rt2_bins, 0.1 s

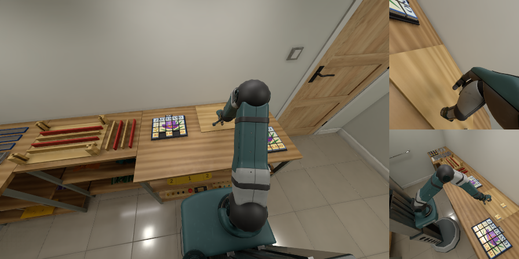R 661 -127 62, 11 -24 -96, 99 7 10, 33, tips 15 13 124, 15 80 125, 7 43 74. Base. Head -8 51. Camera 16 162 796, 62 -9 -78, -14 -99 0

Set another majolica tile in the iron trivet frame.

0 127 106 126 120 131 128 165 128 128 128 128 128 128 128 128 128 128 128 128 128 128
